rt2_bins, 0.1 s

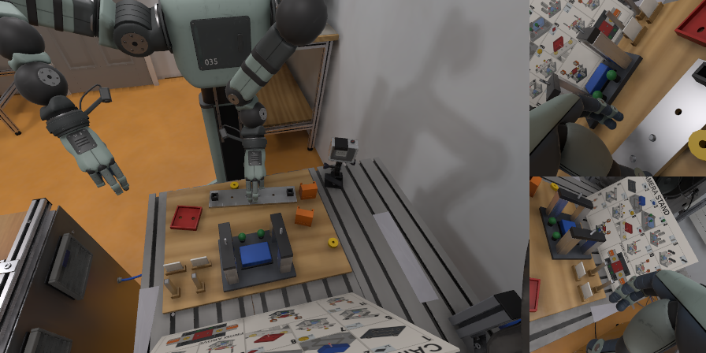R 435 -268 222, 0 -1 -100, 87 50 0, 44, tips 12 11 104, 20 68 105, 5 68 105, -8 34 55. L 379 19 52, 5 -1 -100, -99 14 -5, 62, tips 12 -2 105, 20 -77 106, 5 -77 105, -8 -33 55. Base. Camera 844 -40 635, -65 13 -75, 20 98 0

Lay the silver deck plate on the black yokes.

0 128 128 128 128 128 128 113 128 128 128 128 128 128 128 128 128 128 128 128 128 128 128 128 128 128 37 128 128 128 128 128 128 128 128 128 128 128 128 128 128 128
